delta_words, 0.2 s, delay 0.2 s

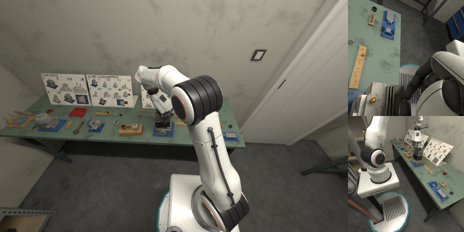R -67 599 527, -16 98 9, 86 18 -48, 0, tips 25 52 154, 26 77 156, 9 63 90, -14 59 80, -31 59 72. Base. Head 3 49. Camera 1634, 0 76 65, 100 0 0

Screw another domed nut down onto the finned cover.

R left 3 down 1 away 5 tipaway 1 cw 46 tipleft 1t501510495i501491495m500500500r500502499l501500500 B500500500
